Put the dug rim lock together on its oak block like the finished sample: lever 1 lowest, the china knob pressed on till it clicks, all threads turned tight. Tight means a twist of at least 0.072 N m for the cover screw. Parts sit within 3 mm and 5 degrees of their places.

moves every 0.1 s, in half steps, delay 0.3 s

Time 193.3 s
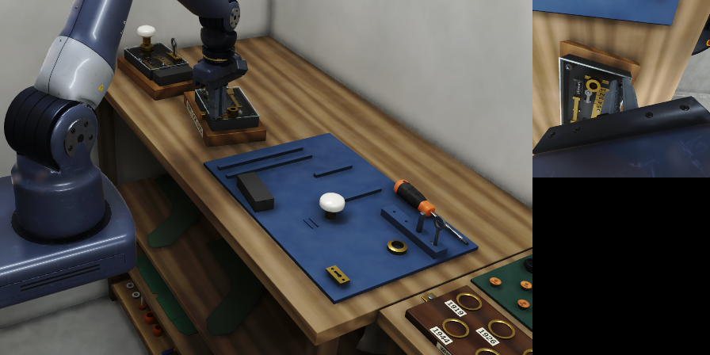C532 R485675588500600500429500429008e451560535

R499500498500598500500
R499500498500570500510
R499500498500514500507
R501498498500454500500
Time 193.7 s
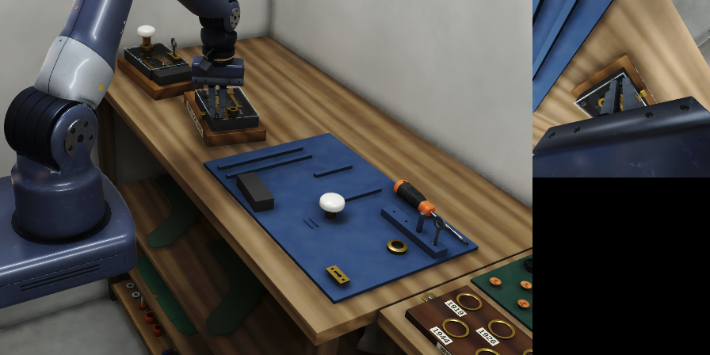C532 R485675588500600499400500507008e451560535

R501498498500414500500
R501498498502392501500
R501498498502384501500
R501498498500384500500
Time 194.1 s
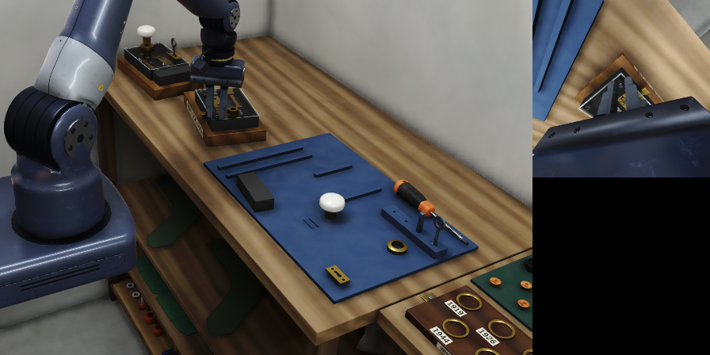C532 R485675588500600499400500502015e452560536

R501498498500384500500
R501498498500384500500
R499498498500382500500
R499498498500384500500
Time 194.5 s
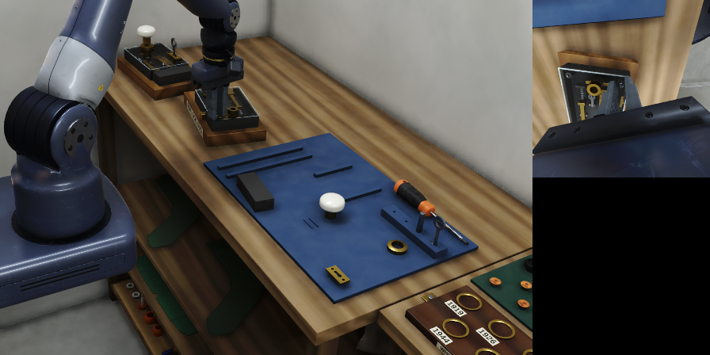C532 R485675588500600499434500425015e451560535

R501498498500382500500
R501498498500382500500
R501500498500384500500
R499500498500384500500
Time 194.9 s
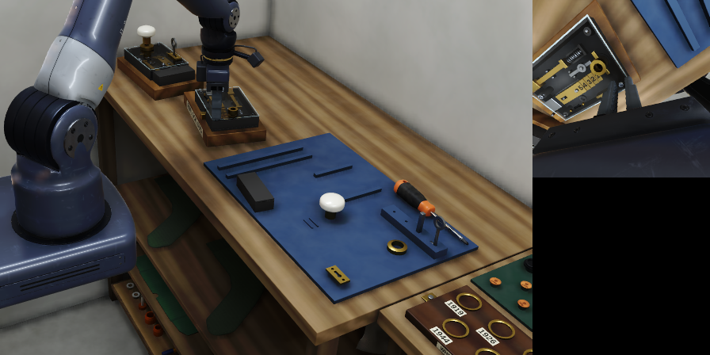C532 R485675588500600500517499401015e451560535

R499498498500384500500
R501498498500382500500
R501498498500384500500
R501498498500384500500
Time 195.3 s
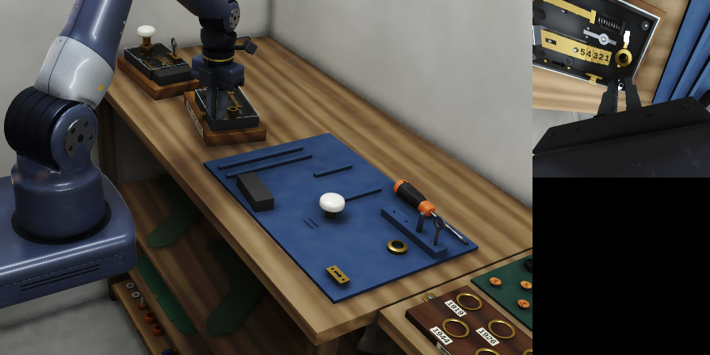C532 R485675588500600500587500451015e451560535

R499498498500384500500
R499500498500384500500
R501500498500384500500
R501498498500384500500
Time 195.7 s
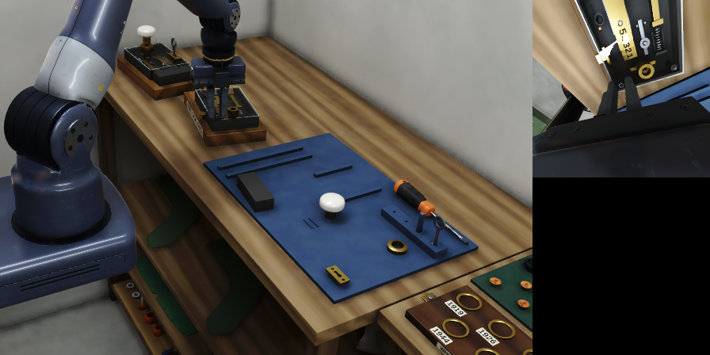C532 R485675588500600500593500537015e452560535

R501498496500384500500
R499498496500384500500
R499498498500384500500
R499498498500386500500
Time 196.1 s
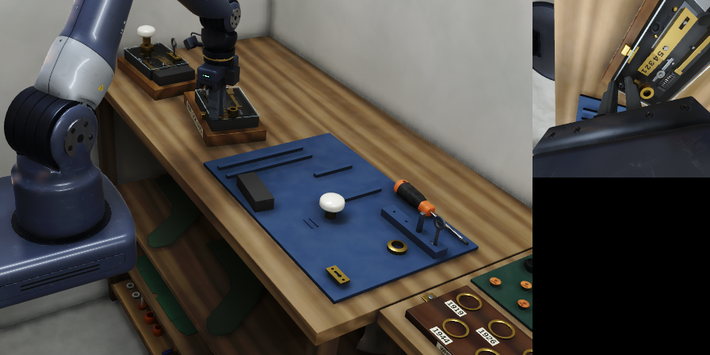C532 R485675588500600499531501595015e452560535

R501500498500400500500
R501500498500426500500
R501498498500458500500
hold
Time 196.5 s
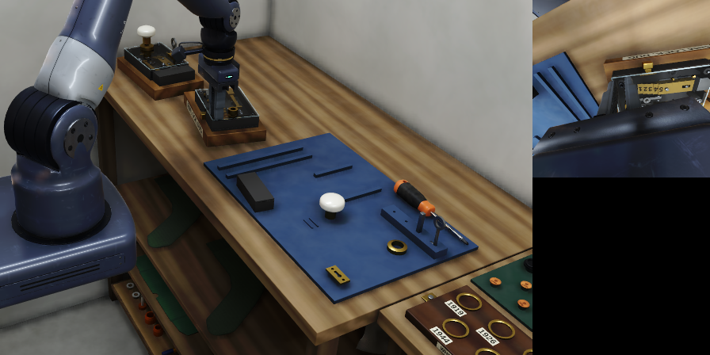C532 R485675588500600499448501585015e451560535

R499498498502498501500
hold
hold
R501498498500530500485
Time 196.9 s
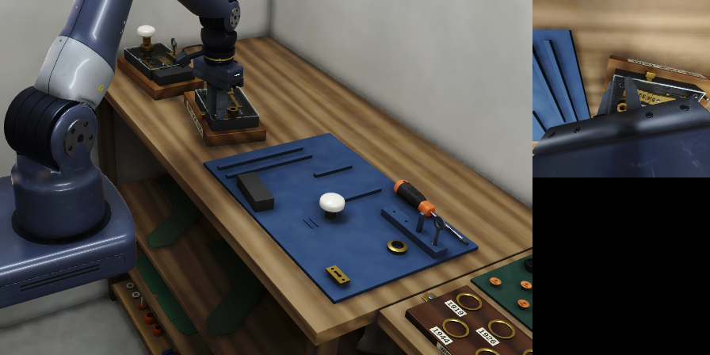C532 R485675588500600499427501569015e452560536

R502498499500564500500
R501500498500590500500
R501500498500606500500
R501500498500614500500
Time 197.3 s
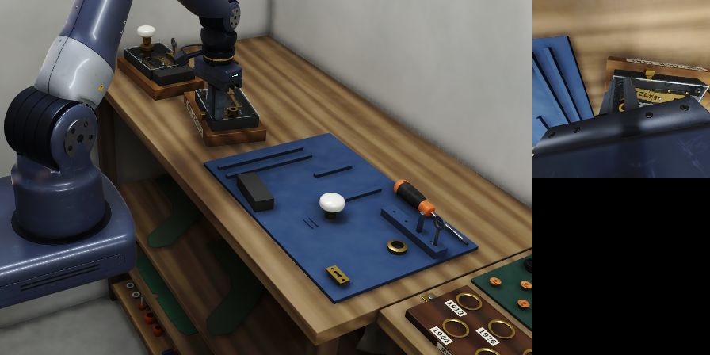C532 R485675588500600499439500579009e452560535

R501500498500616500500
R501500498500618500500
R501500498500616500500
R501500496500616500500
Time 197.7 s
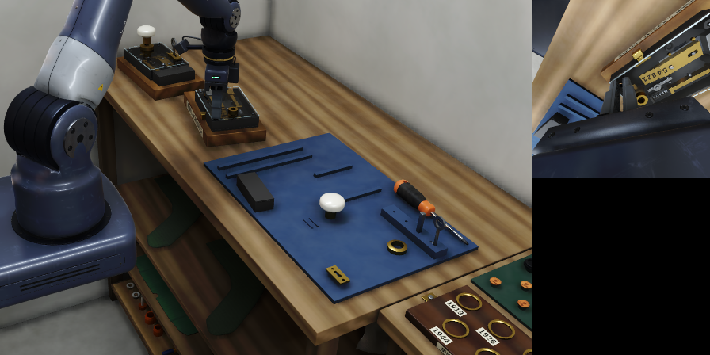C532 R485675588500600500515500599008e452560535

R501498496500616500500
R501498496498616499500
R501498496498616499500
R499498496500616500500
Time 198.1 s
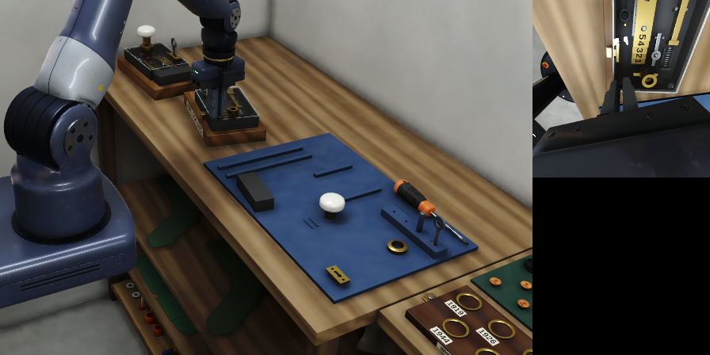C532 R485675588500600500586500551008e452560535

R499498496500618500500
R499498496500618500500
R499498496500618500500
R499498498500618500500
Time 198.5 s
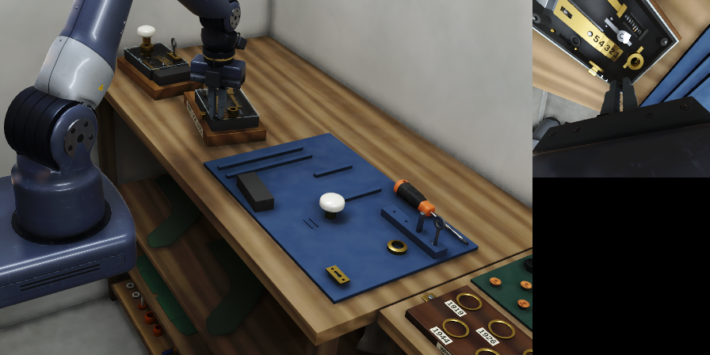C532 R485675588500600500594500465008e452560535

R499498498500618500500
R499498498500616500500
R499498498500616500500
R499498498500618500500
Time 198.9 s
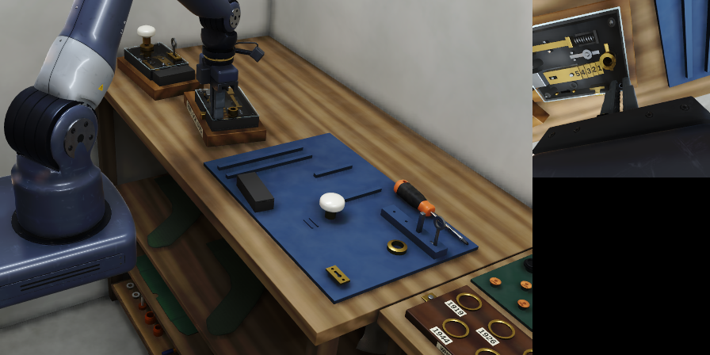C532 R485675588500600500532500405008e452560535

R499498498500618500500
R499498498500616500500
R499498498502618501500
R499498498502618501500
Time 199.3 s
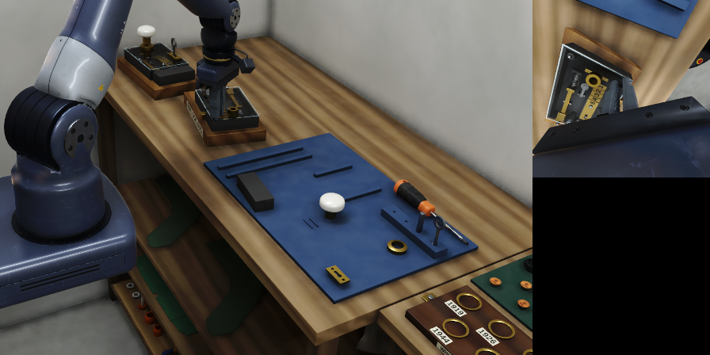C532 R485675588500600499447499415008e452560535

R501498498500614500500
R501498498500596500500
R501498498500568500510
R501498498500512500507
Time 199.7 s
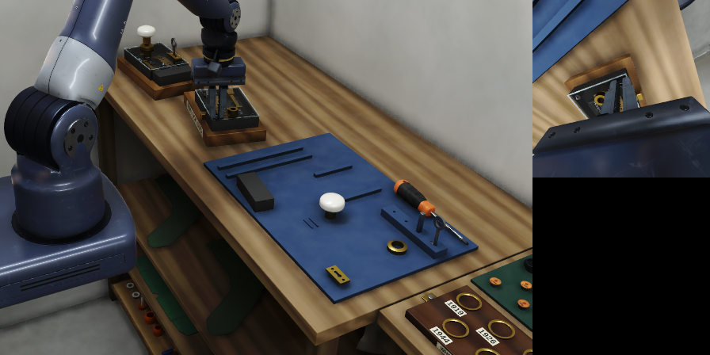C532 R485675588500600500401500488008e452560535

R501498498500456500500
R499498498500414500500
R499498498500392500500
R499500498500384500500
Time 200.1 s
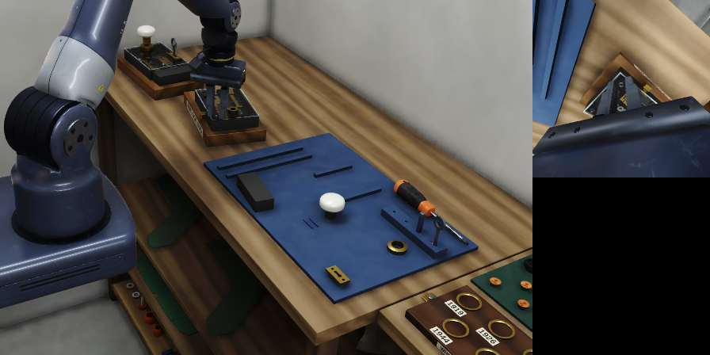C532 R485675588500600499402500518015e452560535

R501500498500382500500
R501498498502382501500
R501498498502384501500
R499498498500384500500
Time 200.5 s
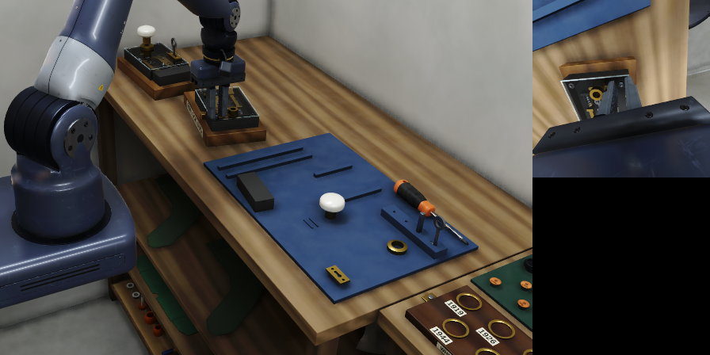C532 R485675588500600499419499441015e452560536

R499498498500384500500
R501498498500384500500
R501498498500384500500
R501500498500384500500
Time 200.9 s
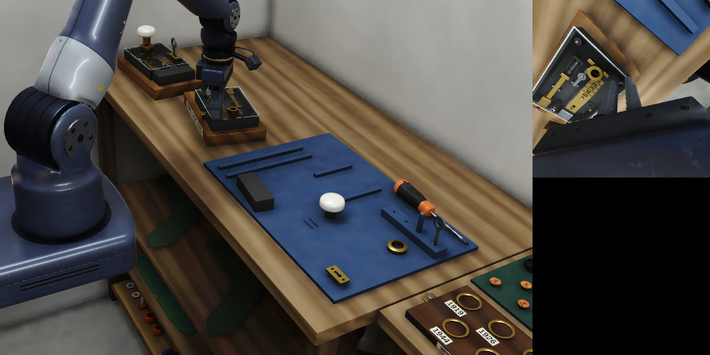C532 R485675588500600499494499400015e452560535

R499500498500382500500
R499498498500382500500
R501498498500382500500
R501498498500384500500
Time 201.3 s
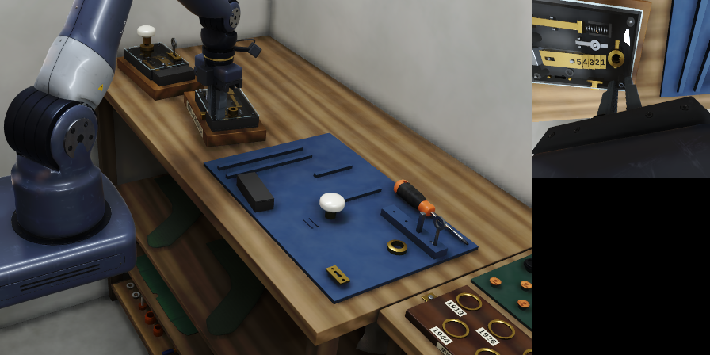C532 R485675588500600500574500432015e452560535

R501498498500386500500
R499498498500384500500
R499500496500384500500
R501500496500382500500
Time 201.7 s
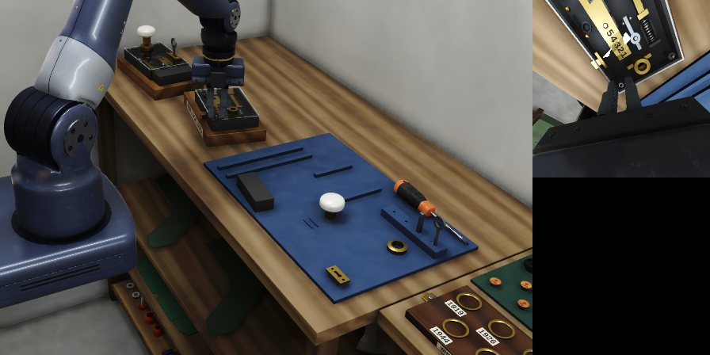C532 R485675588500600500599500515015e452560535

R501498498500384500500
R501498498500384500500
R499498498500384500500
R499498498500384500500
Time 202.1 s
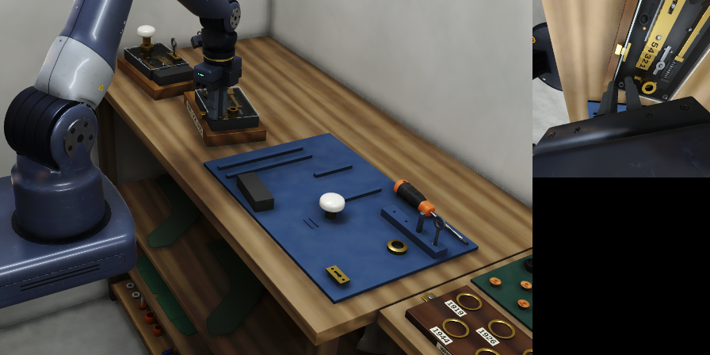C532 R485675588500600499550501587015e452560535

R501498498500388500500
R501498498500404500500
R501500498500426500500
R499500498500458500500
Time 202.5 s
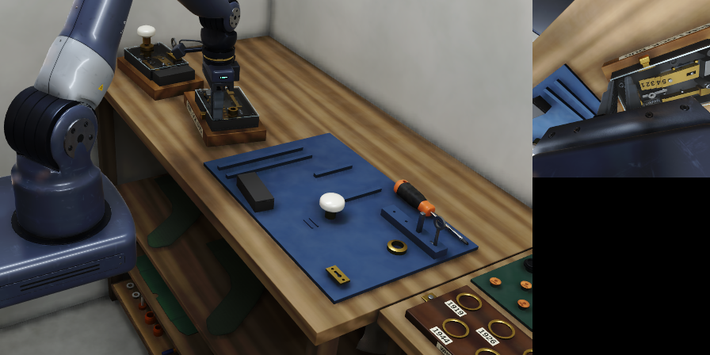C532 R485675588500600499465501594015e452560535

hold
hold
R501498498
R501498498502506501485
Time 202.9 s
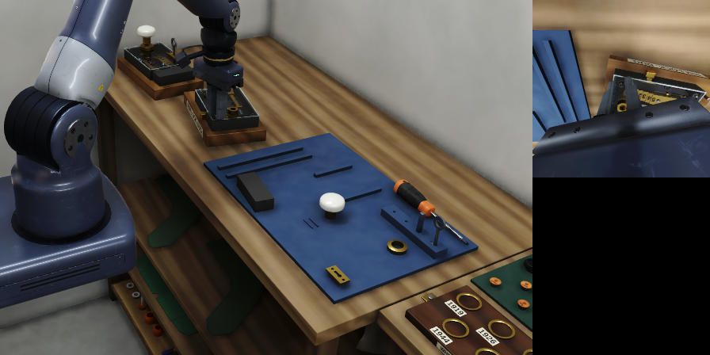C532 R485675588500600499427501569015e452560536

R501498498502530501500
R501498498500558500500
R501498498500588500500
R499498498500606500500
R499498498500614500500
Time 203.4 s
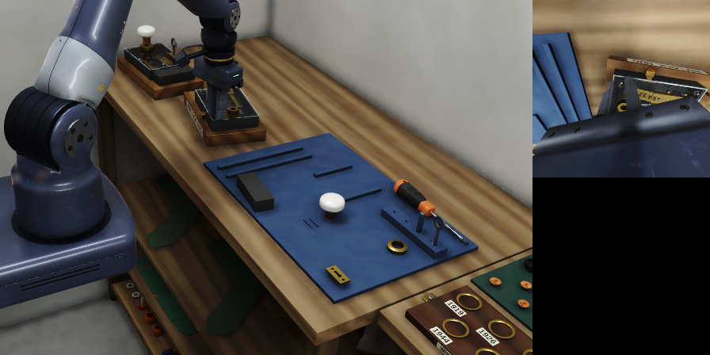C532 R485675588500600500434500575015e452560535

R499498498500616500500
R501498498500616500500
R501498498500618500500
R501498498500616500500
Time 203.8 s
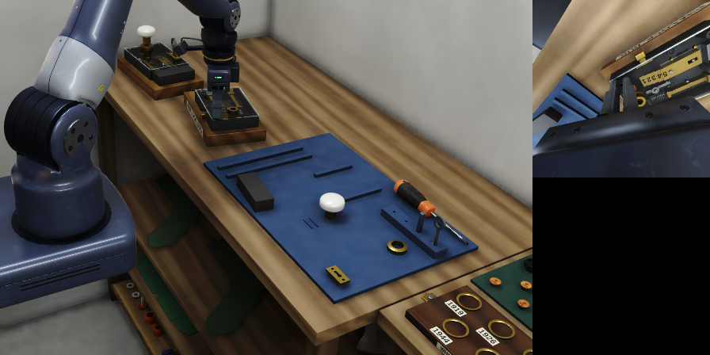C532 R485675588500600499504501600008e452560535

R501498498500616500500
R501498498500618500500
R501498498500618500500
R501498498501618498500
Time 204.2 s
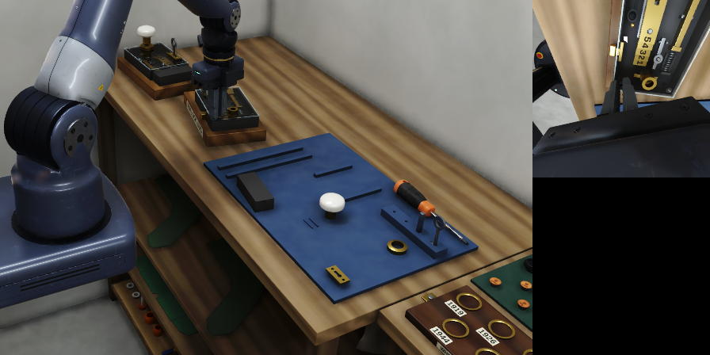C532 R485675588500600499580501560008e452560535

R501498498501618498500
R501498498500616500500
R501498498500618500500
R501498498500618500500
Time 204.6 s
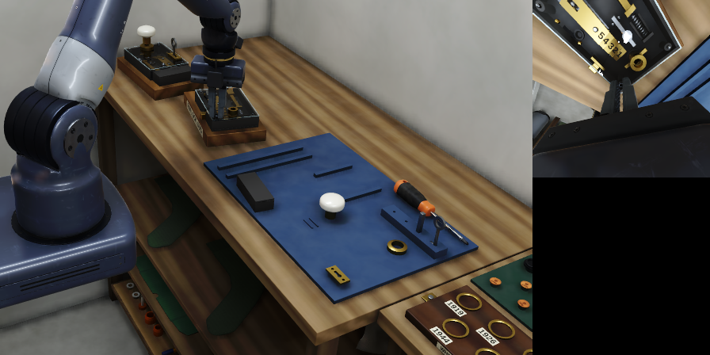C532 R485675588500600499597500476008e452560535

R501498498500618500500
R501498498501618498500
R501498498501616498500
R501498498500614500500
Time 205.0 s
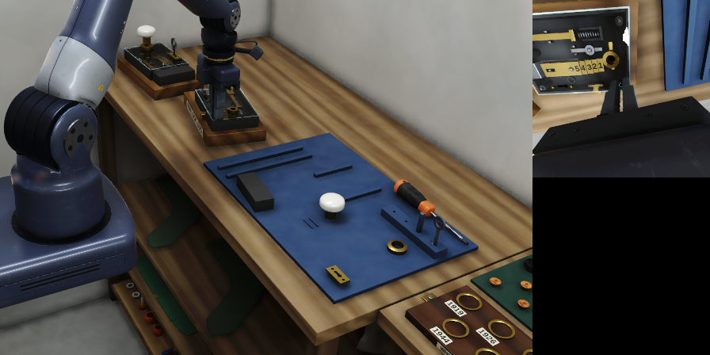C532 R485675588500600499543499409008e452560536

R501498498500616500500
R501498498501618498500
R501498498501620498500
R501498498501618498500
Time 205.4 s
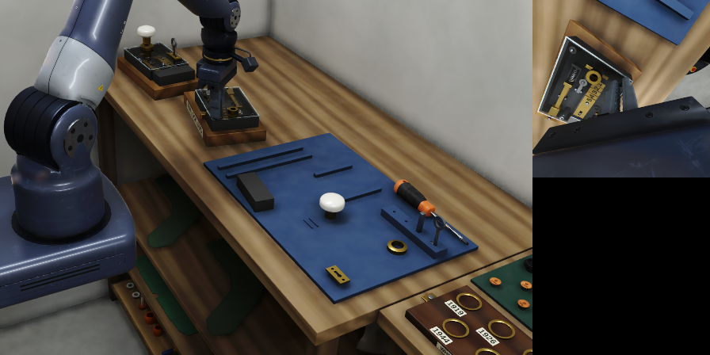C532 R485675588500600499457499410008e452560536

R501498498500614500500
R501498498500596500500
R501498498501568498510
R501498498501514498508
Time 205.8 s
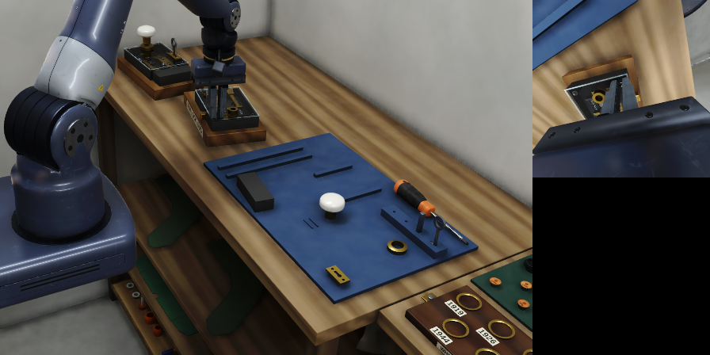C532 R485675588500600499403500478008e452560536

R499498496500458500500
R499500496500418500500
R501500498502398501500
R501498498500388500500
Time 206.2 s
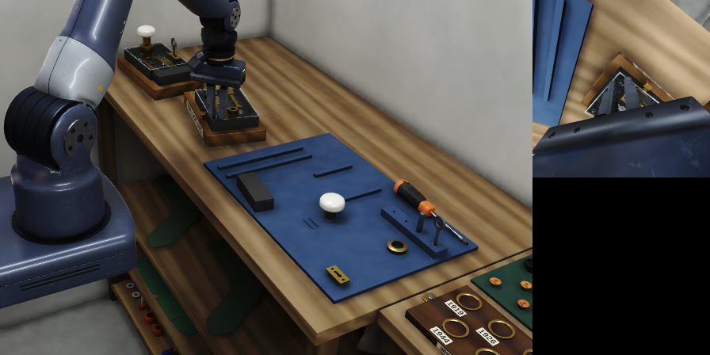C532 R485675588500600499403500524016e452560536

R499498498500388500500
R499498498500390500500
R501498498500388500500
R501498498499388502500
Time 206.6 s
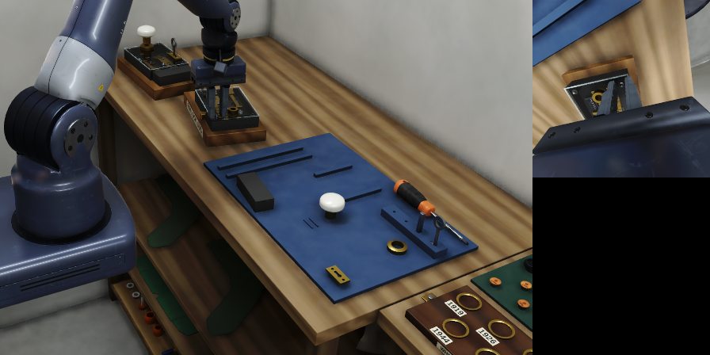C532 R485675588500600499411500454016e452560535

R501500498499388502500
R501500498500388500500
R499498498500388500500
R499498498500388500500
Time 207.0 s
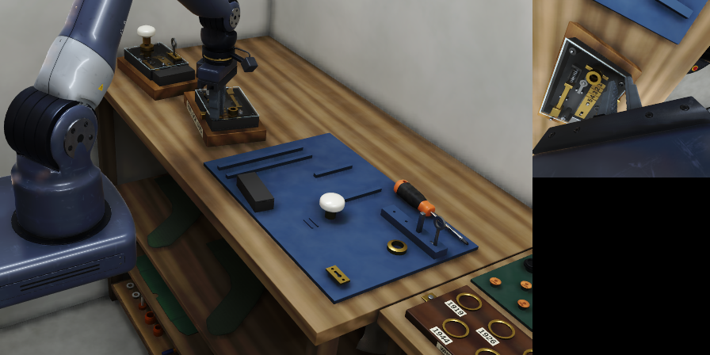C532 R485675588500600499475499403016e452560535

R499498498500390500500
R501498498500388500500
R501498498500388500500
R501500498500388500500
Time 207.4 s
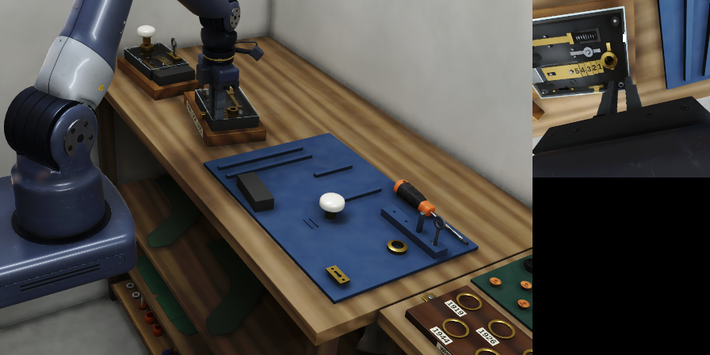C532 R485675588500600499556499417016e452560535

R499500498500390500500
R499498498499390502500
R501498498499390502500
R501498498500390500500
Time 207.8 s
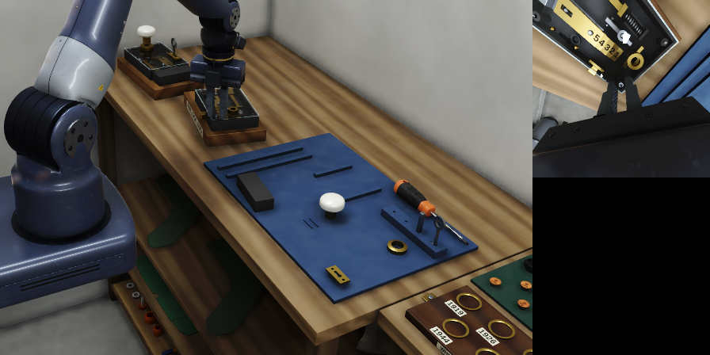C532 R485675588500600499599500488016e451560535

R499498498502390501500
R499498498502406501500
R501500496500428500500
R501498498500460500500
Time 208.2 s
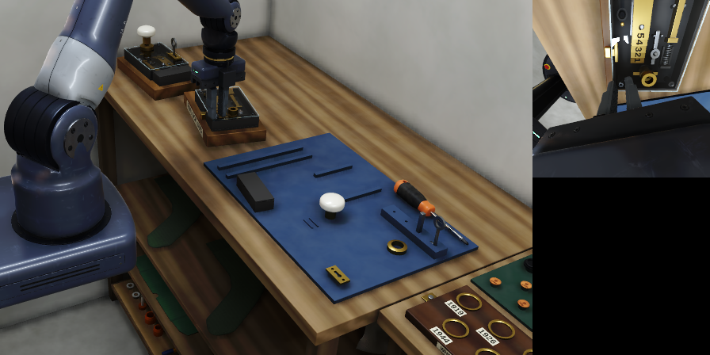C532 R485675588500600499575501566016e452560536

R501498498
hold
hold
R499498498501542498485
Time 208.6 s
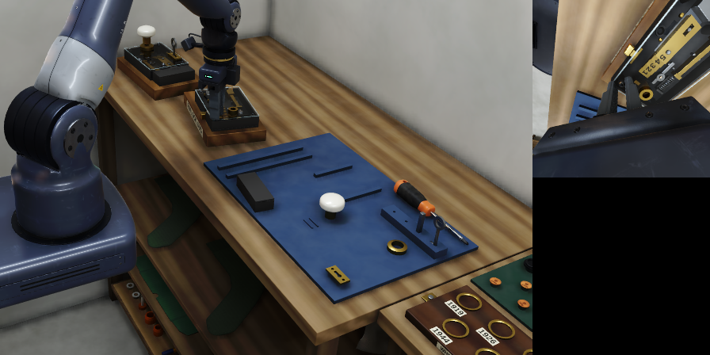C532 R485675588499600499530501595015e452560535

R499498498501582498500
R501500498500594500500
R501500498500592500500
R501500498500570500500
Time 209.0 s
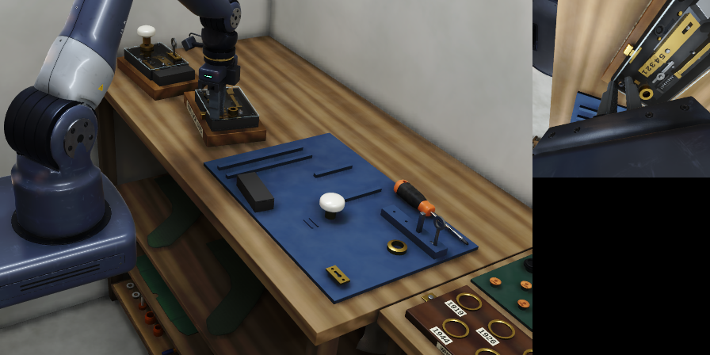C532 R485675588500600500542500591013e452560535

R501500498500544500500
R501500498500534500500
R501500498500532500500
R501500498500530500500
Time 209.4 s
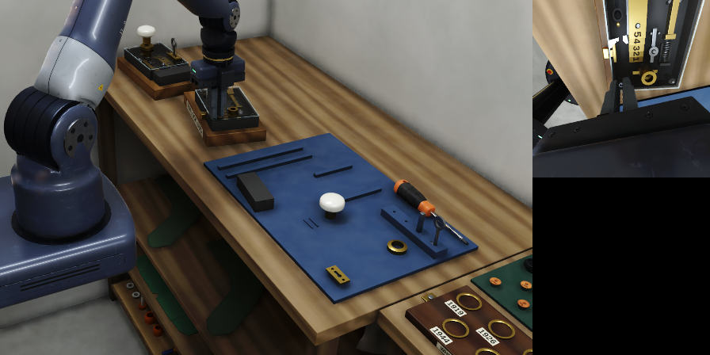C532 R485675588500600499588500548008e451560535

R501500498500536500500
R501500498500560500500
R501500498500582500500
R501500498500592500500
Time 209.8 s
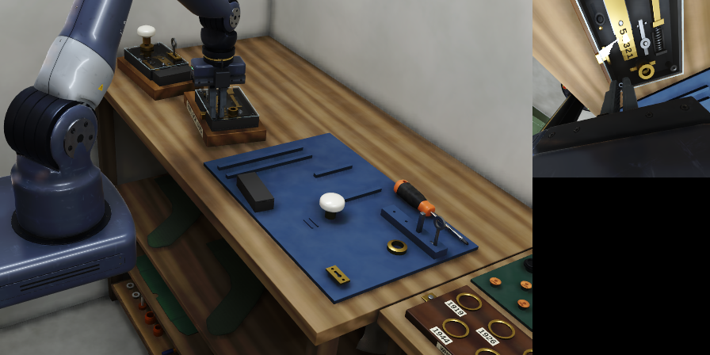C532 R485675588500600499597500525008e452560535

R501498498500590500500
R501498498500564500500
R501498498500536500500
R501498498501524498500
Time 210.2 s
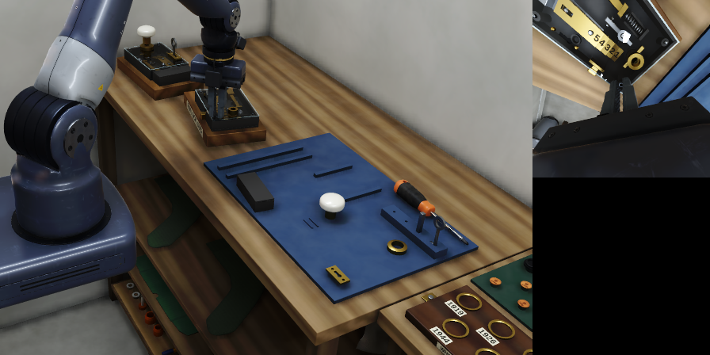C532 R485675588500600499595500469008e452560536

R501498498501520498500
R501498498500520500500
R501498498502524501500
R501498498502540501500
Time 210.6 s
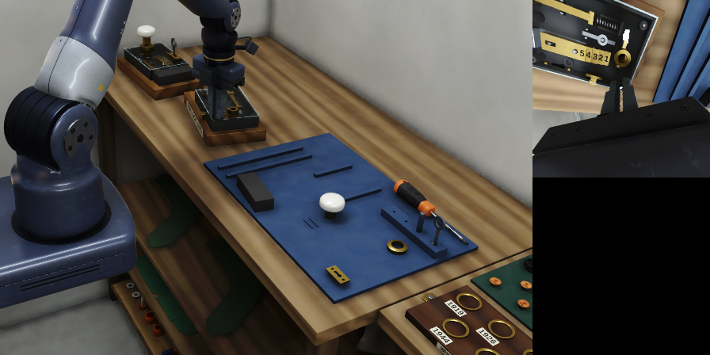C532 R485675588500600499578499437008e452560536

R501498498500552500500
R501498498500542500500
R501498498500528500500
R501498498500522500500
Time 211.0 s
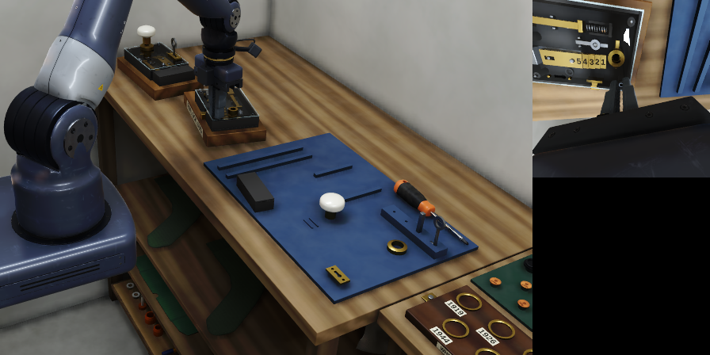C532 R485675588500600499562500422008e452560535

R501498498501522498500
R501498498501520498500
R501498498500524500500
R499498498500540500500
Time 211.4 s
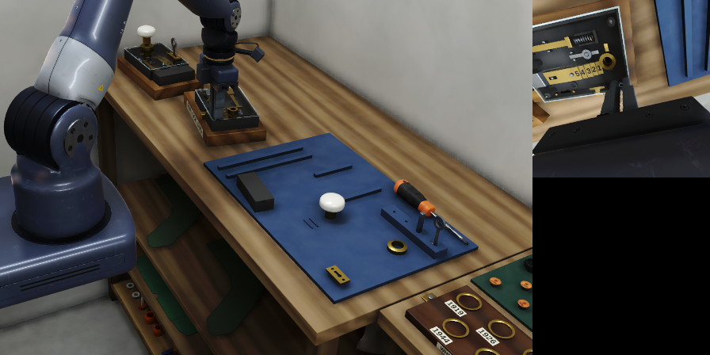C532 R485675588499600499540499408008e452560536

R499498498500552500500
R501498498500542500500
R501498498500528500500
R501498498500522500500
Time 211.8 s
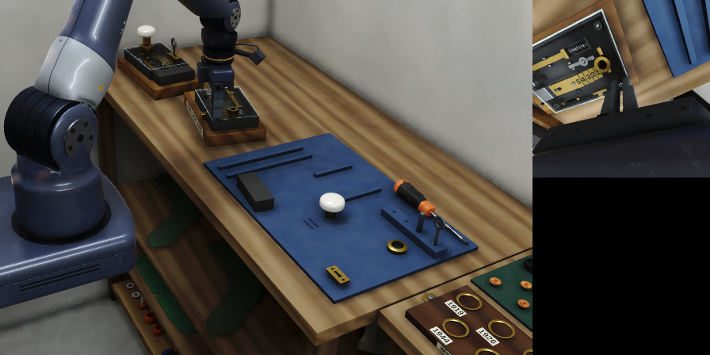C532 R485675588500600499518499402008e452560536

R501498498502520501500
R501498498502522501500
R501498498501524498500
R499498498501538498500
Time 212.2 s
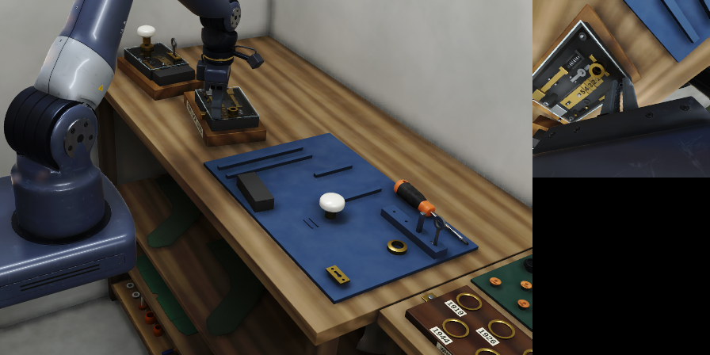C532 R485675588500600499493499400008e452560536

R499498498500554500500
R499498498500562500500
R501498498500564500500
R501498498500562500500
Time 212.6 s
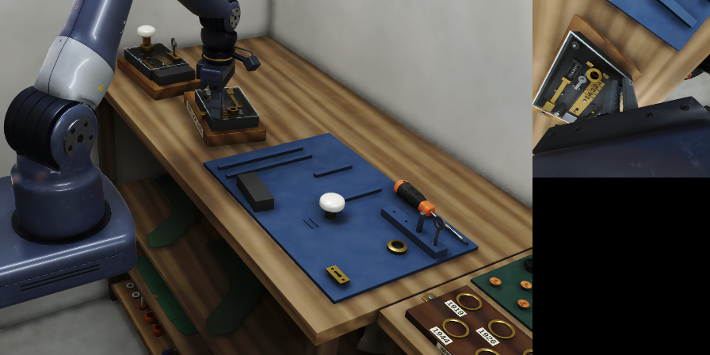C532 R485675588500600499471499404008e452560535

R501498498500562500500
R501498498500564500500
R501498498500564500500
R501498498500562500500
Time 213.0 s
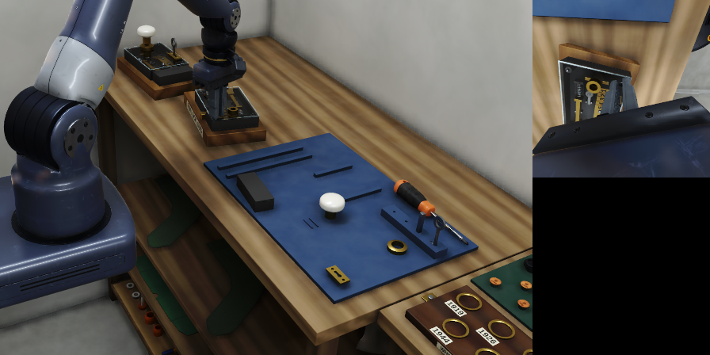C532 R485675588500600499430499428008e452560536

R501498498501562498500
R501498498500494500500
hold
hold
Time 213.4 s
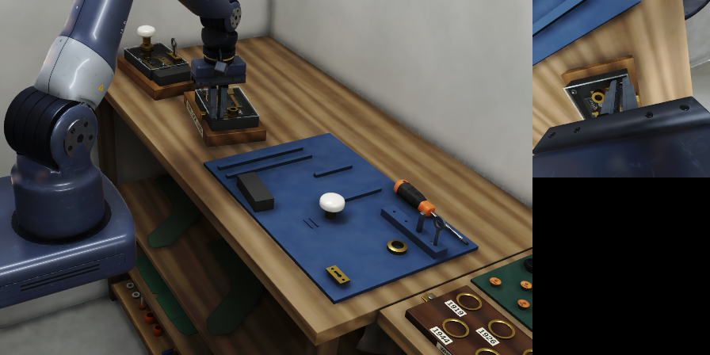C532 R485675588499600499405499469008e452560536

hold
hold
R501498498500500500510
R501498498500500500507
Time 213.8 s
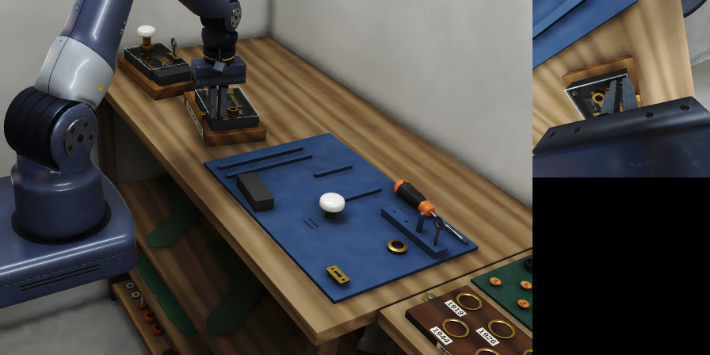C532 R485675588499600499406499467008e452560536

hold
hold
R499500498500498500500
R499500498502476499500
R499498496502448499500
